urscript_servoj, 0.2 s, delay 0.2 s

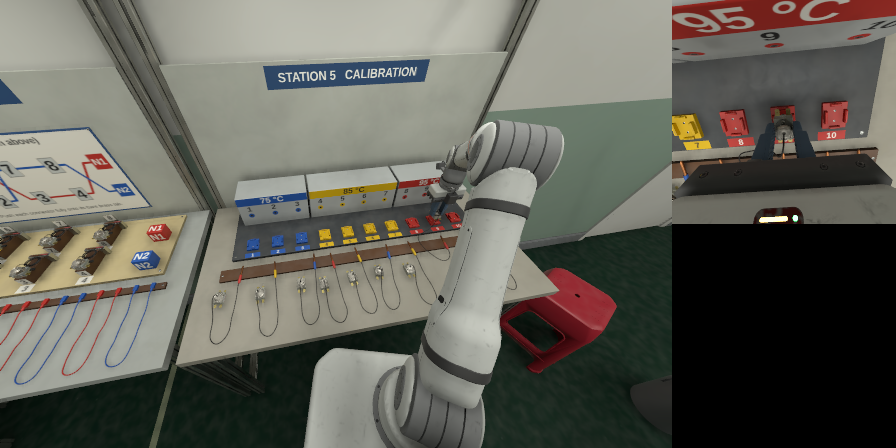R joints 16 39 85 0 56 -31, 649 -165 60, 0 0 -100, 27 -96 0, 25. Torso joints 405. Base. Head 5 46. Camera 3 157 637, 69 6 -72, 9 -100 0
servoj([0.2755, 0.6885, 1.4795, 0.0071, 0.9702, -0.5481])
rq_move(198)
set_torso([0.405])
set_base([0.000, 0.000, 0.0000])
set_head([0.0894, 0.8080])

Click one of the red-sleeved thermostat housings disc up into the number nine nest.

servoj([0.2711, 0.7126, 1.4968, -0.0025, 0.9269, -0.5383])
rq_move(222)
set_base([0.000, 0.000, 0.0001])
